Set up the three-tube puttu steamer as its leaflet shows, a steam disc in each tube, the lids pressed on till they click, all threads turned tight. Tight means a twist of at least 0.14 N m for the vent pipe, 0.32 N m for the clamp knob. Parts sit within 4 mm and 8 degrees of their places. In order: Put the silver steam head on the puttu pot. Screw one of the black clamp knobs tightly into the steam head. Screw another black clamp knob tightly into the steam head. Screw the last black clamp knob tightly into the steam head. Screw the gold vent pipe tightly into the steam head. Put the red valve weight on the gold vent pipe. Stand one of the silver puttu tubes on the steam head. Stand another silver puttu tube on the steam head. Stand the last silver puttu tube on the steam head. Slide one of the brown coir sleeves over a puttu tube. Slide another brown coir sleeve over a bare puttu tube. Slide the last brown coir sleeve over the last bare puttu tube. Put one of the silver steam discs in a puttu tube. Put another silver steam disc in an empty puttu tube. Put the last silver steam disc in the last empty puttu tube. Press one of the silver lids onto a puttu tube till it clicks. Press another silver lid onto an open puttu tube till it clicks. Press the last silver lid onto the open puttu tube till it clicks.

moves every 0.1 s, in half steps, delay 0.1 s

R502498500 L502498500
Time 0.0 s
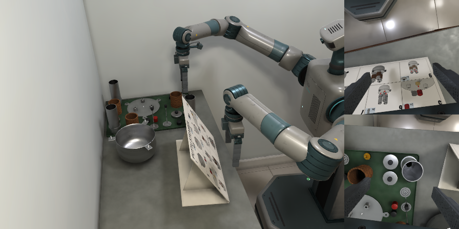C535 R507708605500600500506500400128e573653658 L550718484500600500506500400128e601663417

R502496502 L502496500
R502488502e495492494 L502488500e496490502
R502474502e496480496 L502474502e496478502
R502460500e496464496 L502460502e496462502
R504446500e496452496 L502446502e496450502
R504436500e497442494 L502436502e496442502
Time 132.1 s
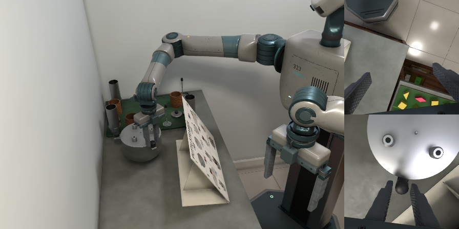C535 R468730519500600500569500572036e498648598 L571666390500600500558500418128e650610360

R501502502500344500500e498498494
R501504502500342500500
R503502501500342500500
R502502499500342500500
R502502499500344500500e498498494
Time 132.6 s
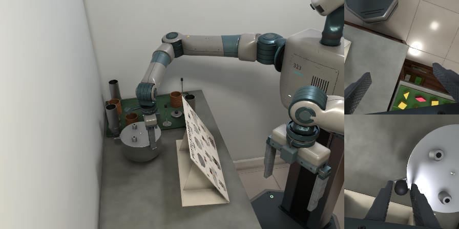C535 R468731520500600500470500595036e498648598 L571666390500600500558500418128e650610360

R502502499500344500500
R502502499500344500500
R502502499500342500500
R502502499500342500500e495494491
R503500501500342500500
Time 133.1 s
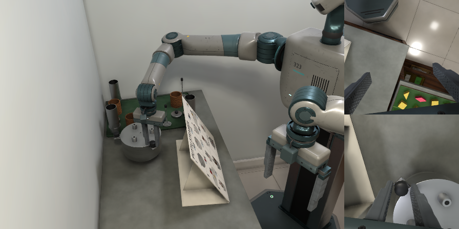C535 R468732519500600500402500520036e498647598 L571667390500600500558500418128e650609360

R503498501500344500500
R503496501500344500500
R503498501500344500500
R502498499500342500500e498498494
R502498499500342500500
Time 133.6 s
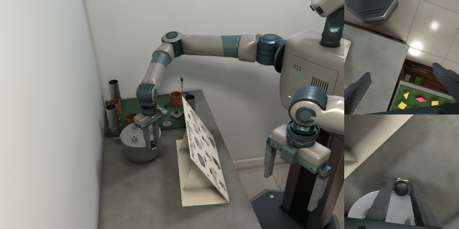C535 R468732519500600500435500424036e498647598 L571666390500600500558500418128e650610360

R502498499500342500500
R504498499500342500500e498498492
R503498501500344500500
R503496501500350500463
R503498501500420500500
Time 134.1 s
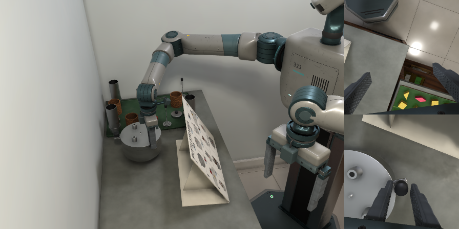C535 R468732519500600500536500407036e498646598 L571666390500600500558500418128e650609360

R502498499500512500500e495496489
R502498499501594502500
R502498499501636502500
R502498499500652500500
R502498499500656500500
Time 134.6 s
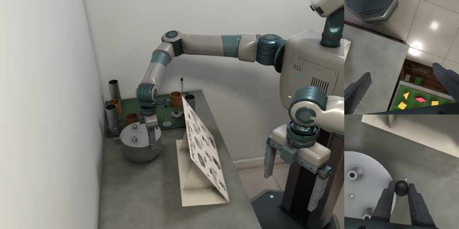C535 R468732519500600500514500401026e497646598 L571666390500600500558500418128e650611360

R502498499500658500500e498502492
R502498499500658500500
R502498499500658500500
R503498501500656500500
R503498501500656500500
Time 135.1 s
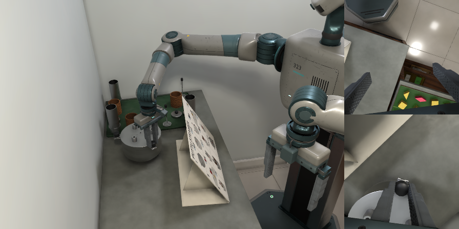C535 R468732519500600500420500440026e498646598 L571666390500600500558500418128e650610360

R503498501500658500500e498504494
R503498501500658500500
R503498501500658500500
R503498501500658500500e498504492
R503498501500658500500
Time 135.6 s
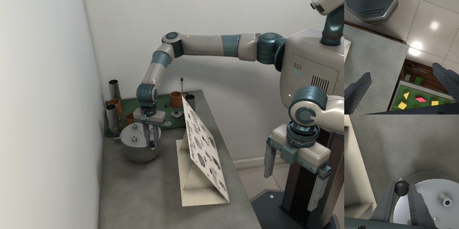C535 R468732519500600500409500541026e498647598 L571666390500600500558500418128e650610360

R503498501500658500500
R503498501500656500500e499504496
R503498501500656500500
R503498501500656500500
R503498501500658500500e499504496
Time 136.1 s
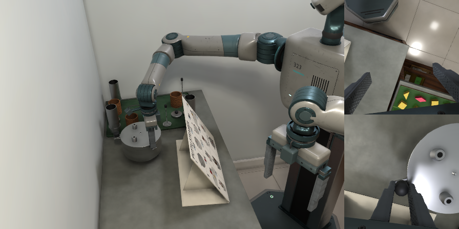C535 R468732519500600500492500600026e498648598 L571667390500600500558500418128e650609360

R503498501500658500500
R503498501500658500500
R503498501500658500500e499504496
R503498501500656500500
R503498501500628500500
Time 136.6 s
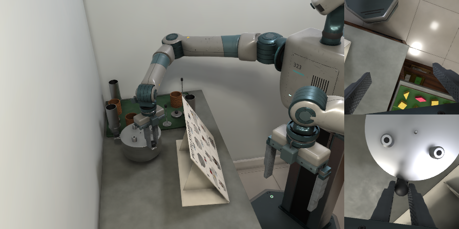C535 R468732519500600500583500555026e498649598 L571666390500600500558500418128e650609360

R503498501500582500500
hold
hold
hold
hold
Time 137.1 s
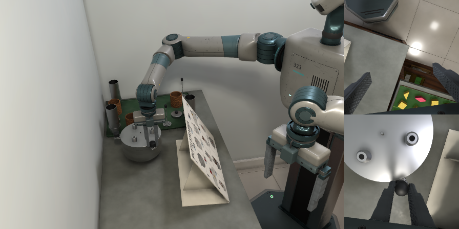C535 R468732519500600500599500512026e498650598 L571666390500600500558500418128e650610360

R503498501500452500510
R503498501500406500500e496492493
R503498501500366500500
R502496499500350500500
R502496499500344500500
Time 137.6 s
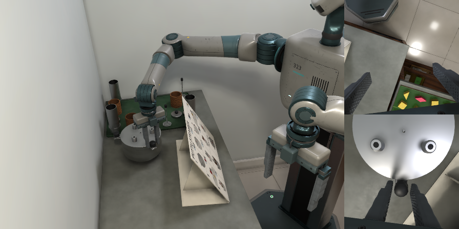C535 R468733520500600500583499556036e498649598 L571666390500600500558500418128e650610360

R502498499500342500500
R501498502500342500500e498498494
R503498501500344500500
R503498501498344501500
R502498499498344501500e499496496
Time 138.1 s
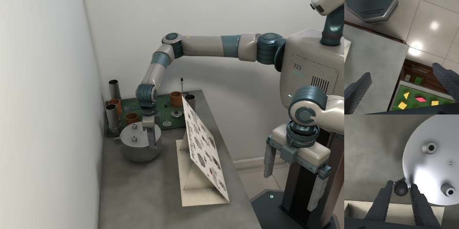C535 R468732520500600501491499600036e498648598 L571666390500600500558500418128e650610360

R502498499500342500500
R502498499500342500500
R502498499500342500500
R503498501500344500500e496492493
R503498501500344500500
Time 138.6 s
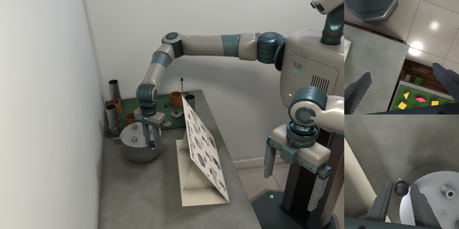C535 R468733519500600500408500540036e498648598 L571667390500600500558500418128e650609360

R503498501500344500500
R502496499500342500500
R502496499500342500500
R502498499500342500500e498498492
R502498499500342500500
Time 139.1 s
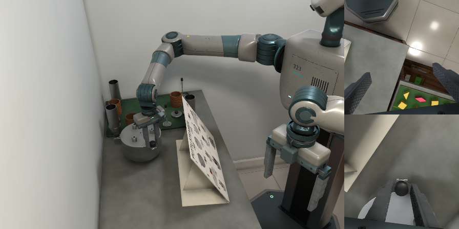C535 R468732519500600500421500439036e498647598 L571666390500600500558500418128e650610360

R502498499500344500500
R502498499500344500500
R503498501500344500500e495494489
R503498501502342499500
R503498501500348500463
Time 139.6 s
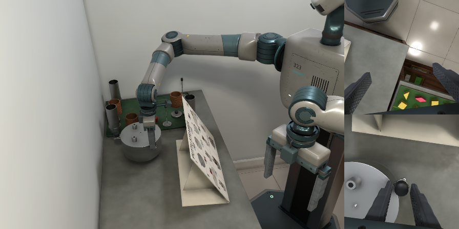C535 R468733519500600500515500401036e497646598 L571667390500600500558500418128e650610360

R503496501500418500500
R503498501500512500500
R503498501500594500500
R503498501500638500500e498502492
R503498501500652500500
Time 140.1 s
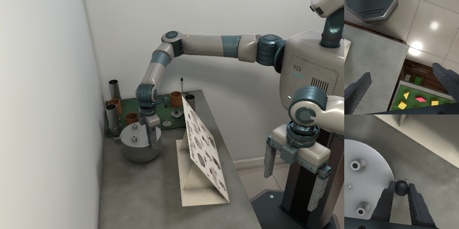C535 R468733519500600500534500406027e497646598 L571666390500600500558500418128e650611360

R503498501500656500500
R503498501500656500500
R503498501500658500500e498504494
R503498501500658500500
R502498499500658500500
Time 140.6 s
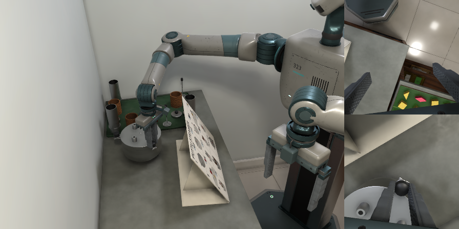C535 R468733519500600500435500424027e498647598 L571666390500600500558500418128e650610360

R502498499500658500500
R502498499500656500500e498504494
R503498501500656500500
R503498501500656500500
R503498501500658500500e499504496
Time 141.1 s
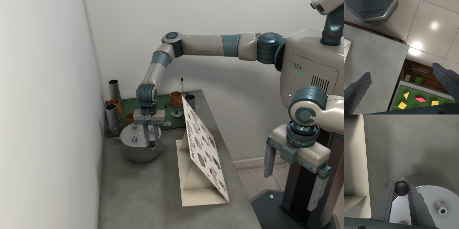C535 R468733519500600500402500520027e498647598 L571666390500600500558500418128e650610360

R503498501500658500500
R501498502500658500500
R501498502500658500500e499504496
R501498502500658500500
R503498501500658500500
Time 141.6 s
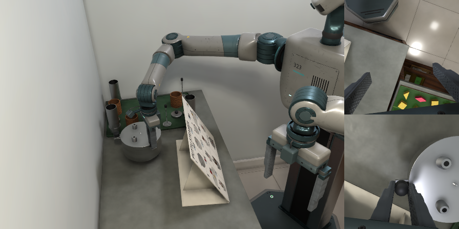C535 R468733519500600500471500596027e498648598 L571666390500600500558500418128e650610360

R503498501500658500500e499504496
R503498501500658500500
R503498501500656500500
R503498501500656500500e499504496
R503498501500656500500
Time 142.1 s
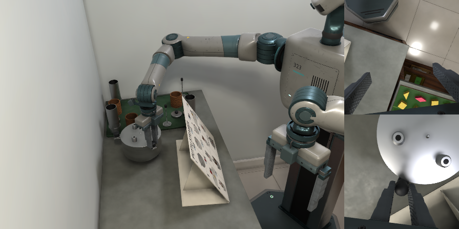C535 R468733519500600500570500572027e498649598 L571666390500600500558500418128e650610360

R503498501500628500500
R503498501500582500500
hold
hold
hold
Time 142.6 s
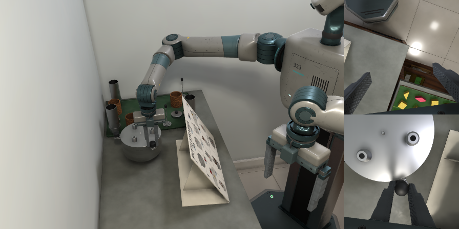C535 R468733519500600500599500513027e498650598 L571666390500600500558500418128e650610360

hold
R503498503500454500510
R503498503500406500500e496492493
R503498503500366500500
R502496499500350500500
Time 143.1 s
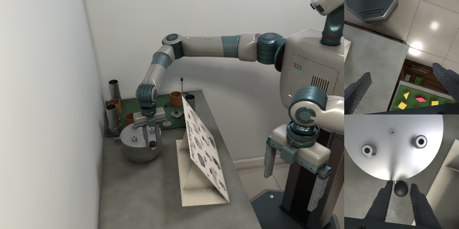C535 R469733520500600500592499538037e498650598 L571666390500600500558500418128e650610360

R501496497500344500500
R502496499500342500500
R500498500500342500500e499496496
R501498502500344500500
R501498502500344500500
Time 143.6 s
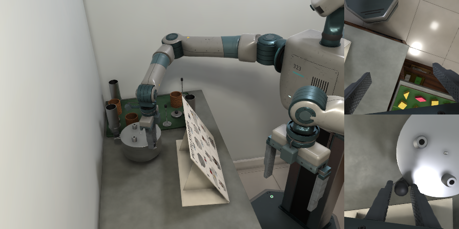C535 R468733520500600501512499599037e498649598 L571666390500600500558500418128e650610360

R502498499500344500500e499496496
R502498499498342501500
R502498499500342500500
R503498501500342500500e496492493
R502498499500342500500
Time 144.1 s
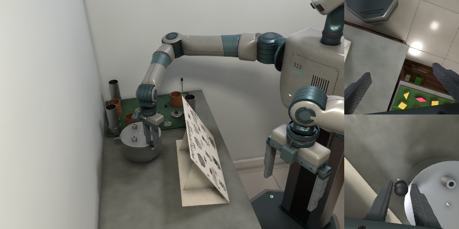C535 R468733520500600500419499558037e498648598 L571666390500600500558500418128e650609360

R502496499500344500500
R502496499499344498500
R503498501500344500500
R503498501500342500500e498494494
R502498499500342500500
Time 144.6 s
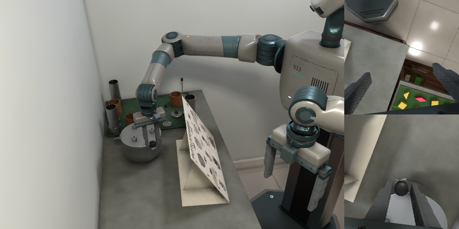C535 R468733519500600500406500467037e497647598 L571666390500600500558500418128e650611360

R504498499500342500500
R504500499502344499500
R503498501500344500500
R503498501500344500500e498498494
R503498501500342500500
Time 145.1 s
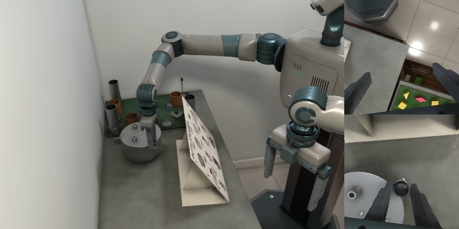C535 R468733519500600500494500400037e497646597 L571666390500600500558500418128e650610360

R503498501500348500463
R502498499500418500500
R502498499500512500500e496498493
R502498499500594500500
R502498499500638500500
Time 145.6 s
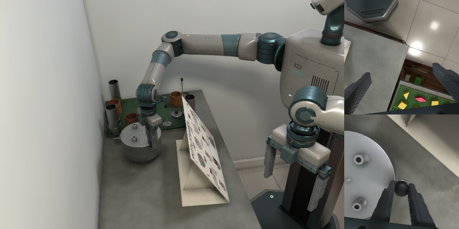C535 R468733519500600500550500413026e497646598 L571667390500600500558500418128e650610360

R500498500500652500500
R500498500500656500500
R501498502500656500500e498500492
R501498502500658500500
R501498502500658500500
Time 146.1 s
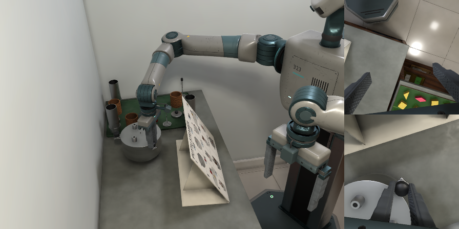C535 R468733519500600500453500412026e497647598 L571666390500600500558500418128e650611360

R501498502500658500500
R501498502500658500500
R501498502500658500500e499504496
R503498503500658500500
R503498503500656500500
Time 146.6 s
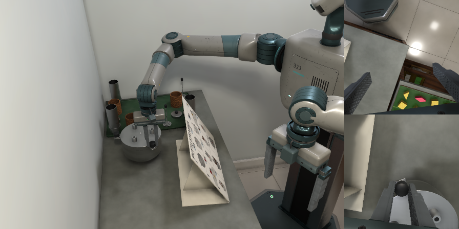C535 R468733519500600500401500489026e498647598 L571666390500600500558500418128e650610360

R503498503500656500500
R503498503500656500500e498504494
R503498503500658500500
R503498503500658500500
R503498503500658500500e498504494
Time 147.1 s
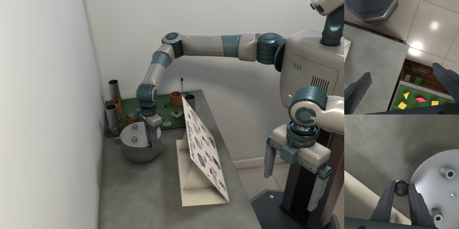C535 R468733519500600500442500581026e498648598 L571666390500600500558500418128e650610360

R503498503500658500500
R503498501500658500500
R503498501500658500500e498504494
R503498501500656500500
R503498501500656500500
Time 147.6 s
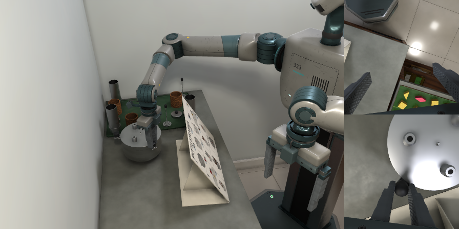C535 R468733519500600500553500585026e498649598 L571666390500600500558500418128e650610360

R504498501500656500500
R503498501500628500500e499504496
R503498501500582500500
hold
R502498499500514500500
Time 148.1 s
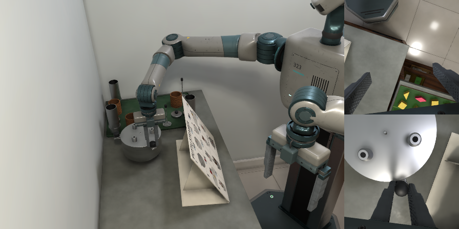C535 R468733520500600500599500515026e498650598 L571667390500600500558500418128e650610360

hold
hold
hold
R503498501500452500510
R503498501500404500500
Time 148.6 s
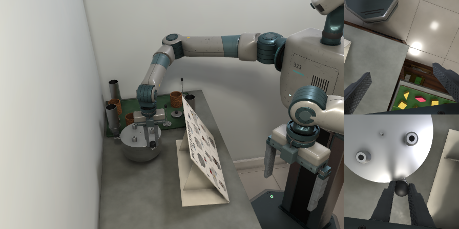C535 R468733519500600500599500512029e498650598 L571666390500600500558500418128e650610360

R503498501500364500500e496492493
R503498501500350500500
R502496499500346500500
R502496499500344500500
R502496499500344500500
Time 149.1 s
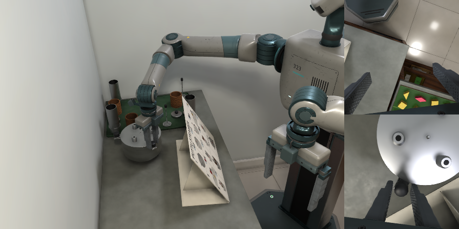C535 R468733520500600500552500585036e498649598 L571666390500600500558500418128e650610360

R503498501500342500500
R503498501500342500500e499496496
R503498501500342500500
R502498499500344500500
R502498499500344500500
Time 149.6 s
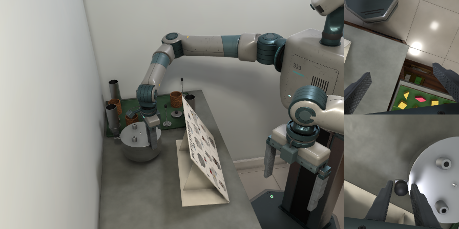C535 R468733520500600500450500587036e498648598 L571666390500600500558500418128e650610360

R502498499500344500500e495492491
R500498500500342500500
R502496499500342500500
R502496499500342500500
R503498501500342500500
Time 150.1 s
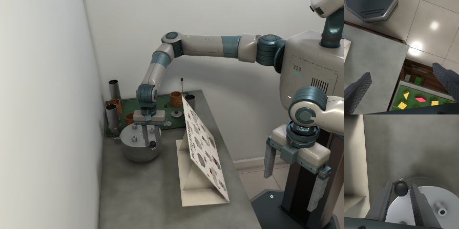C535 R468733519500600500400500498036e497647598 L571666390500600500558500418128e650611360

R503498501500344500500e498496492
R503498501500344500500
R502498499502344499500
R504500499502342499500
R502498499502342499500
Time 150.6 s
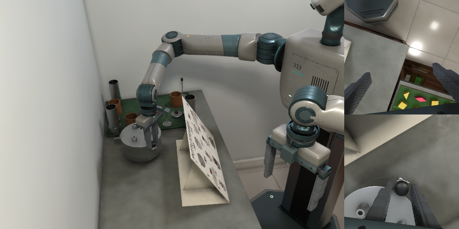C535 R468733519500600500453500412036e498646598 L571666390500600500558500418128e650610360

R502498499500342500500e498496494
R503496501500344500500
R503496501500350500463
R503498501500420500500
R503498501500512500500
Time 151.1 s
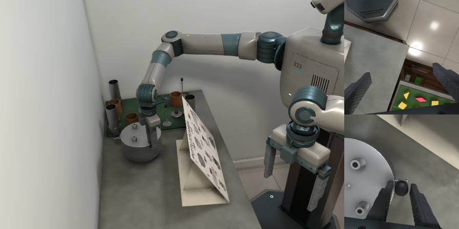C535 R468733519500600500553500415027e497646597 L571666390500600500558500418128e650609360

R502498499500594500500e496500495
R502498499500636500500
R502498499500652500500
R502498499500656500500
R502498499500656500500e498502494
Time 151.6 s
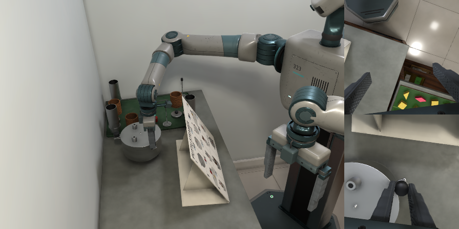C535 R468733519500600500493500400026e497646597 L571666390500600500558500418128e650610360

R502498499500656500500
R503498501500658500500
R501498502500658500500
R501498502500658500500e499502498
R501498502500658500500
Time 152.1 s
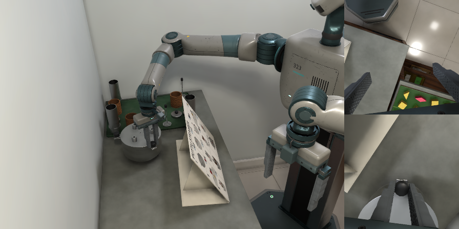C535 R468733519500600500409500458026e497647598 L571666390500600500558500418128e650610360

R501498502500658500500
R501498502501658502500
R503498501501656502500e498506494
R503498501501656502500
R503498501500656500500
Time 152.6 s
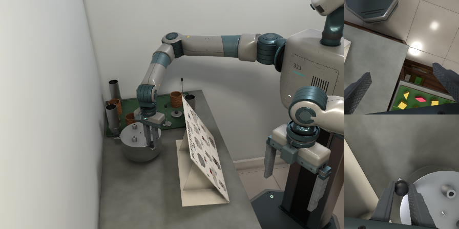C535 R468733519500600500419500559026e498648598 L571666390500600500558500418128e650610360

R503498501500658500500e499504496
R503498501500658500500
R503498501500658500500
R503498501500658500500e498504494
R503498501500658500500
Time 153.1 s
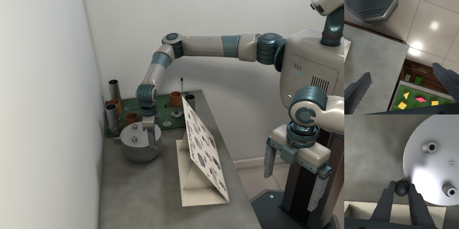C535 R468733519500600500513500599026e498649598 L571666390500600500558500418128e650610360

R503498501500658500500
R503498501502656499500e498506494
R503498501500656500500
R503498501500628500500
R503498501500462500500
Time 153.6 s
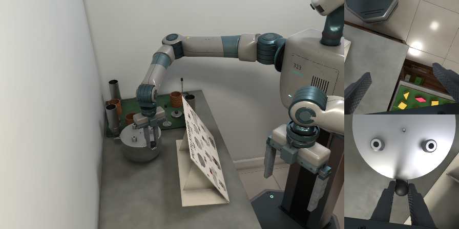C535 R468733519500600500593500538026e498650598 L571667390500600500558500418128e650610360

hold
hold
hold
hold
hold
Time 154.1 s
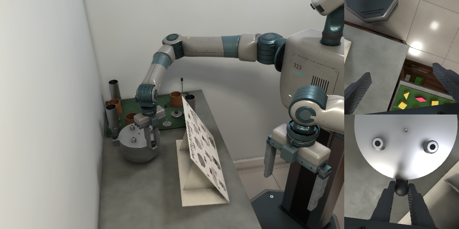C535 R469733520500600500581500559026e498650599 L571666390500600500558500418128e650610360

R501498496500508500500
R501498496500522500500
R501498497500532500500
R502498499500538500500
R504498501500540500500
